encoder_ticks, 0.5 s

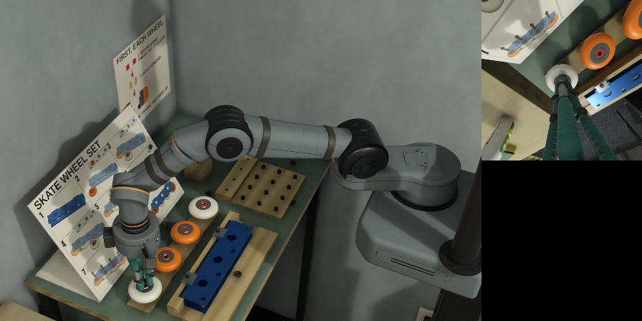R joints -26 -9 67 64 -16 57 16, 592 341 67, 0 -1 -100, 6 -100 1, 11. Torso joints 904. Base. Camera -27 1135 1304, 32 -68 -66, -90 -43 1
1748,1951,2816,2772,1869,2701,2234,11,904,0,0,2048

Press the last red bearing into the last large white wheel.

1744,1956,2856,2737,1870,2699,2233,11,904,0,0,2048
